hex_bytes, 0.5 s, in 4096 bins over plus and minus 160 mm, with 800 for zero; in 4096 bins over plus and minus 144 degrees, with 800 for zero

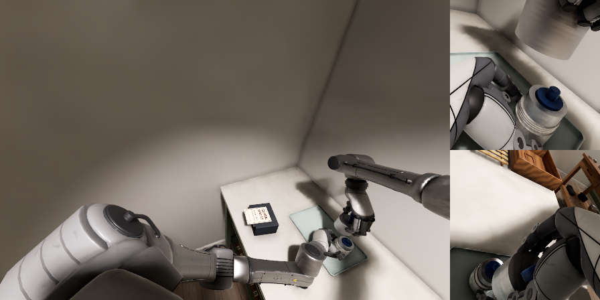R 492 576 309, 0 100 0, -13 0 -99, 51, tips 13 15 134, 25 79 135, 6 85 135, -11 81 132. L 493 721 284, 83 54 -13, -16 0 -99, 33, tips 13 -16 134, 16 -83 135, 7 -48 68, -11 -46 60. Base. Camera 751, 0 59 81, 100 0 0

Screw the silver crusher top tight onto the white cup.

7FF809899800800800A727F97FF7FF800800800800800800800800800800800800800800800D24800800800800800800800800800800800800800800800
